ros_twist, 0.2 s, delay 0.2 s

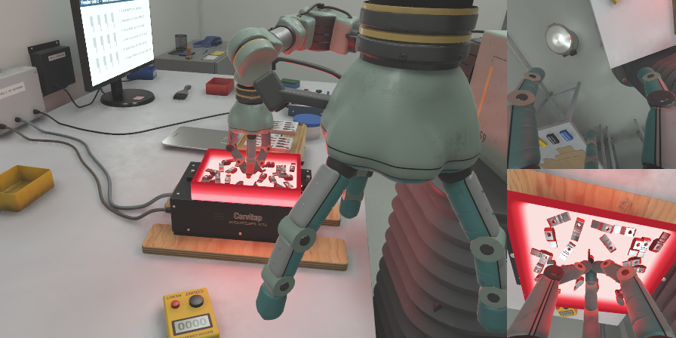R 515 -127 142, 0 0 -100, -92 39 0, 0, tips 0 -9 145, 7 5 146, -6 3 145. L 399 390 326, 0 0 -100, 0 -100 0, 142, tips 0 82 147, 71 -41 147, -71 -41 147. Base. Camera 477 626 517, 4 -89 -45, -100 -5 2

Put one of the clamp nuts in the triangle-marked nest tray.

right_twist: {linear: {x: -0.001, y: 0.002, z: 0.047}, angular: {x: 0.00, y: 0.00, z: 0.00}}
right_gripper: {position: 0.000}
right_thumb: {thumb_x: 0.000, thumb_y: 0.000, thumb_z: 0.000}
right_index: {index_x: 0.000, index_y: 0.000, index_z: 0.000}
right_middle: {middle_x: 0.000, middle_y: 0.000, middle_z: 0.000}
left_twist: {linear: {x: 0.000, y: 0.000, z: 0.000}, angular: {x: 0.00, y: 0.00, z: 0.00}}
left_gripper: {position: 0.142}
left_thumb: {thumb_x: 0.000, thumb_y: 0.000, thumb_z: 0.000}
left_index: {index_x: 0.000, index_y: 0.000, index_z: 0.000}
left_middle: {middle_x: 0.000, middle_y: 0.000, middle_z: 0.000}
cmd_vel: {linear: {x: 0.000, y: 0.000}, angular: {z: 0.00}}
